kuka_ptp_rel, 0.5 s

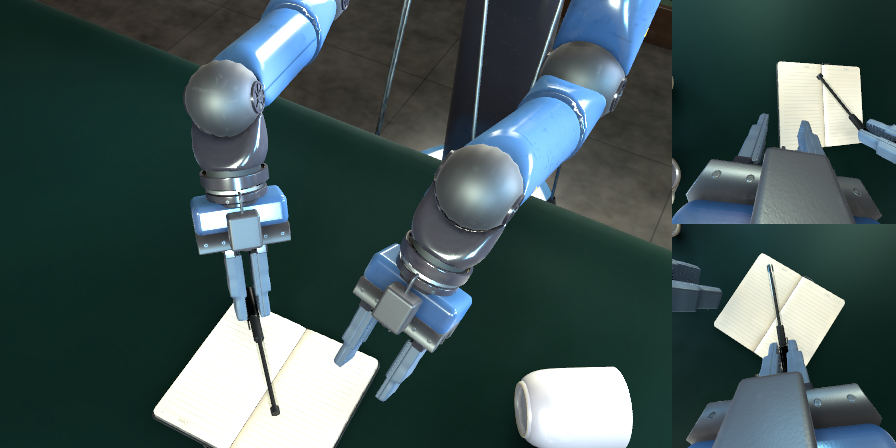R joints -16 31 77 12 -80 -29, 680 6 823, 39 33 -86, 71 -70 5, 13. L joints -2 26 87 10 -83 -3, 687 155 827, 48 -20 -85, -15 -98 14, 44. Torso joints 576. Camera 1033 323 1491, -56 -34 -75, -51 86 0

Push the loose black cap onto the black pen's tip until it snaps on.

R: PTP_REL {A1 1.24, A2 2.24, A3 -4.31, A4 -3.27, A5 2.73, A6 11.68}
R: GRIP(7.0)
L: PTP_REL {A1 -1.71, A2 4.54, A3 -8.90, A4 -2.85, A5 4.85, A6 12.61}
